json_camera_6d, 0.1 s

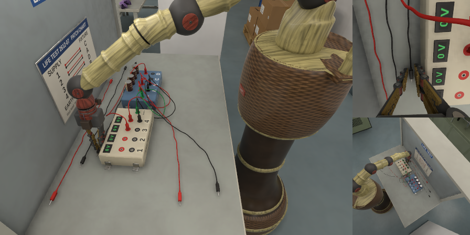R -319 116 916, 2 78 62, 100 4 -7, 19. Base. Camera 730, 0 -73 -68
{"arm": {"position": [-0.319, 0.116, 0.916], "rotation": [0.078, -0.619, 0.782, 0.997, 0.036, -0.071], "gripper": 0.019}, "base": [0.000, 0.000, 0.000]}

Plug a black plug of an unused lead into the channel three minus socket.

{"arm": {"position": [-0.319, 0.118, 0.918], "rotation": [0.074, -0.616, 0.784, 0.997, 0.033, -0.068], "gripper": 0.019}, "base": [0.000, 0.000, 0.000]}
